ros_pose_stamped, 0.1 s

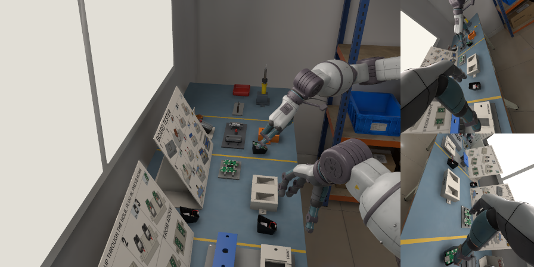R 671 -218 914, 37 -21 -90, 50 87 0, 83, tips 21 -14 152, 22 126 154, 8 54 93. L 589 251 974, 21 8 -97, -37 93 0, 119, tips 21 14 152, 30 -130 154, 6 -130 154. Base. Camera 709 1095 1660, 15 -86 -49, -99 -17 0
right_pose: {position: {x: 0.6708, y: -0.2180, z: 0.9141}, orientation: {x: 0.252, y: 0.942, z: -0.056, w: 0.213}}
right_gripper: {position: 0.0833}
right_thumb: {thumb_x: 0.0214, thumb_y: -0.0138, thumb_z: 0.1519}
right_index: {index_x: 0.0218, index_y: 0.1256, index_z: 0.1541}
right_middle: {middle_x: 0.0085, middle_y: 0.0544, middle_z: 0.0931}
left_pose: {position: {x: 0.5894, y: 0.2506, z: 0.9740}, orientation: {x: -0.187, y: 0.976, z: 0.022, w: 0.113}}
left_gripper: {position: 0.1190}
left_thumb: {thumb_x: 0.0214, thumb_y: 0.0135, thumb_z: 0.1519}
left_index: {index_x: 0.0299, index_y: -0.1296, index_z: 0.1536}
left_middle: {middle_x: 0.0058, middle_y: -0.1301, middle_z: 0.1545}
base: {forward: 0.0000, left: 0.0000, turn_left: 0.000}

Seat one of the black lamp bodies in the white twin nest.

right_pose: {position: {x: 0.6703, y: -0.2181, z: 0.9137}, orientation: {x: 0.252, y: 0.943, z: -0.056, w: 0.212}}
right_gripper: {position: 0.0837}
right_thumb: {thumb_x: 0.0212, thumb_y: -0.0135, thumb_z: 0.1519}
right_index: {index_x: 0.0216, index_y: 0.1295, index_z: 0.1525}
right_middle: {middle_x: 0.0085, middle_y: 0.0544, middle_z: 0.0930}
left_pose: {position: {x: 0.5939, y: 0.2261, z: 0.9704}, orientation: {x: -0.110, y: 0.983, z: 0.011, w: 0.149}}
left_thumb: {thumb_x: 0.0213, thumb_y: 0.0135, thumb_z: 0.1519}
left_index: {index_x: 0.0299, index_y: -0.1295, index_z: 0.1536}
base: {forward: 0.0000, left: -0.0001, turn_left: 0.000}
